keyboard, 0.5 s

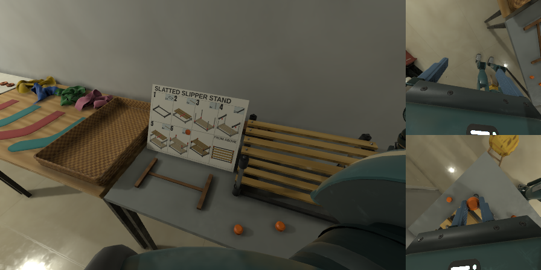R 485 382 215, 22 94 -27, -75 -1 -66, 27. L -447 262 114, 0 100 0, 90 0 43, 110. Base. Camera 1406, 0 67 74, 100 0 0

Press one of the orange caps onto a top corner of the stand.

R> f8 w1 z15
